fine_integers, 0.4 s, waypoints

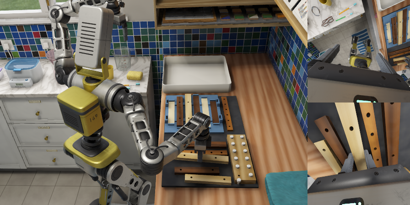R 161 -495 54, 0 0 -100, 88 48 0, 32. L 322 111 427, 0 0 -100, 0 -100 0, 110. Base. Camera -727 -1005 1132, 61 52 -60, 62 -78 -6
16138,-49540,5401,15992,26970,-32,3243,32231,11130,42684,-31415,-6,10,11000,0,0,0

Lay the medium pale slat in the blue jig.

21424,-46830,8770,18710,25195,55,0,32312,11075,42680,-31415,4,12,11000,-42,-11,2
